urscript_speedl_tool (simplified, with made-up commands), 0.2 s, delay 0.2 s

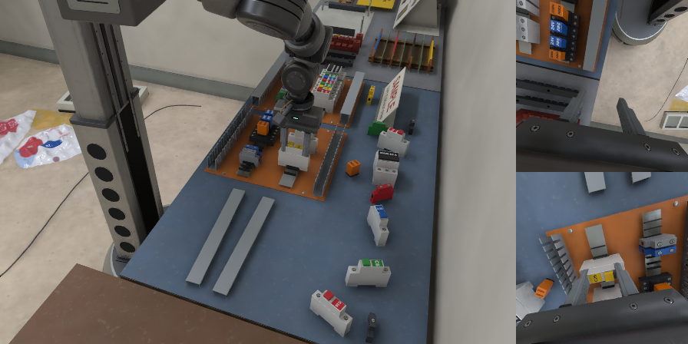R 97 638 818, 0 100 0, -94 0 35, 44. L 54 539 1419, 0 100 0, -94 0 34, 56. Base. Camera 712, 0 66 75, 100 -1 0

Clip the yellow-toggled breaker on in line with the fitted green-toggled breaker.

right: speedl(in_tool([-0.002, -0.001, 0.042, -0.02, 0.01, 0.02]), a=5)
right: rq_move(180)
left: speedl(in_tool([0.000, 0.000, 0.000, 0.00, 0.00, 0.00]), a=5)
left: rq_move(125)
set_base([0.000, 0.000, 0.00])
